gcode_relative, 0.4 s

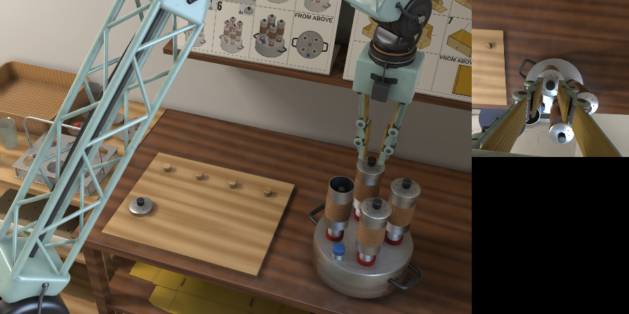R 671 -469 303, 0 0 -100, -8 -100 0, 31. Camera -392 -537 1145, 72 27 -64, 34 -94 0

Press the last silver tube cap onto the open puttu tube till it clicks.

G91 G1 X-6.3 Y44.2 Z19.0
